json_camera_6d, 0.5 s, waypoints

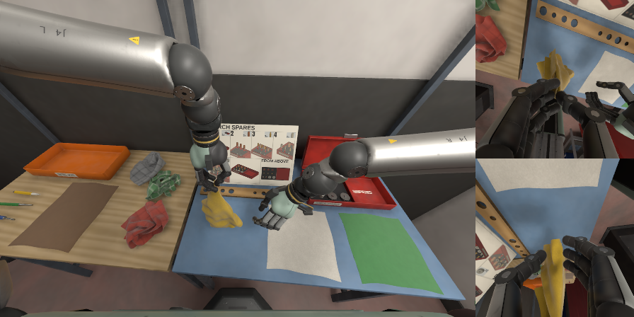R 82 186 529, -48 59 65, -12 69 -71, 26, tips 0 -23 145, 23 21 146, 0 21 147, -23 21 146. L -71 70 466, 1 76 65, 99 -10 11, 0, tips 0 10 144, 23 -1 145, 0 -7 148, -23 4 145. Base. Head 0 45. Camera 672, 0 -70 -71
{"right": {"position": [0.082, 0.186, 0.529], "rotation": [0.869, 0.422, 0.258, -0.122, 0.689, -0.714], "gripper": 0.026, "thumb": [0.000, -0.023, 0.145], "index": [0.023, 0.021, 0.146], "middle": [0.000, 0.021, 0.147], "ring": [-0.023, 0.021, 0.146]}, "left": {"position": [-0.071, 0.070, 0.466], "rotation": [-0.151, -0.638, 0.755, 0.989, -0.103, 0.111], "gripper": 0.000, "thumb": [0.000, 0.010, 0.144], "index": [0.023, -0.001, 0.145], "middle": [0.000, -0.007, 0.148], "ring": [-0.023, 0.004, 0.145]}, "base": [0.000, 0.000, 0.000], "head": [0.000, 0.785]}

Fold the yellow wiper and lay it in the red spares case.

{"right": {"position": [0.069, 0.172, 0.530], "rotation": [0.812, 0.448, 0.375, -0.037, 0.681, -0.732], "gripper": 0.026, "thumb": [0.000, -0.023, 0.145], "index": [0.023, 0.021, 0.146], "middle": [0.000, 0.020, 0.147], "ring": [-0.023, 0.021, 0.146]}, "left": {"position": [-0.076, 0.072, 0.464], "rotation": [0.085, -0.642, 0.762, 0.996, 0.066, -0.055], "gripper": 0.000, "thumb": [0.000, 0.005, 0.143], "index": [0.023, -0.001, 0.146], "middle": [0.000, -0.001, 0.146], "ring": [-0.023, 0.003, 0.145]}, "base": [0.000, 0.000, 0.000], "head": [0.000, 0.785]}
